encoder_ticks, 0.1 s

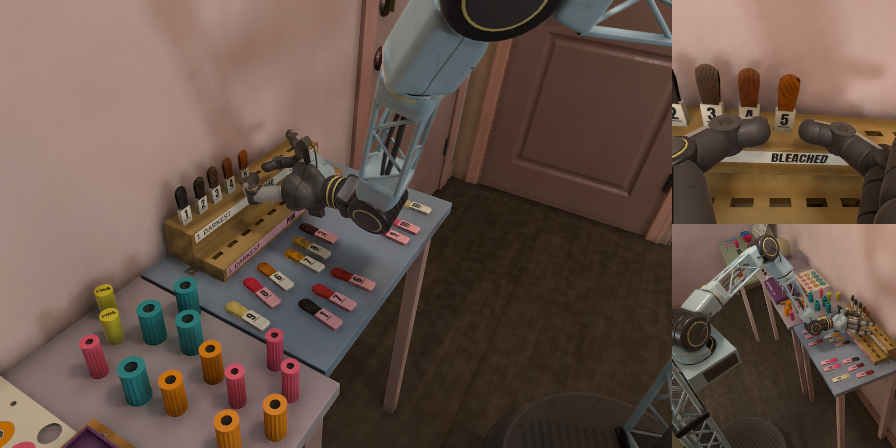R joints -19 78 -26 102 31 -66 108, 880 -141 921, 91 -39 -16, -38 -92 6, 24, tips 0 -24 158, 30 113 167, 0 23 161, -30 105 170. Torso joints 677. Camera 582 703 1464, 13 -79 -60, -98 -19 5
1828,2938,1753,3213,2399,1296,3275,24,0,-24,158,30,113,167,0,23,161,-30,105,170,677

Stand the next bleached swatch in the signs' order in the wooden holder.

1820,2866,1765,3275,2347,1394,3288,23,0,-24,158,30,123,159,0,23,161,-30,118,162,677
